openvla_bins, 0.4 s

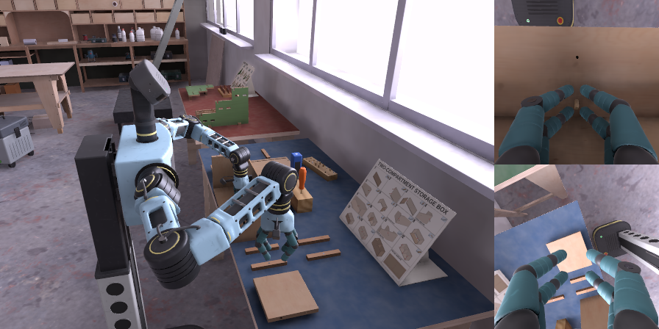R 77 229 951, 0 90 44, -99 -4 10, 26, tips 18 -21 130, 19 21 131, -19 21 131, -19 -21 131. L -22 163 1599, 4 90 44, -23 -42 88, 8, tips 19 12 131, 19 -12 130, -19 -12 131, -19 13 131. Base. Camera 1735, -1 -90 -43

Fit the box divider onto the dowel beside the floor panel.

128 128 128 128 128 128 60 128 128 128 128 128 128 128 128 128 128 128 128 127 121 124 128 128 128 74 128 131 128 128 125 128 128 125 128 128 131 128 128 128 128
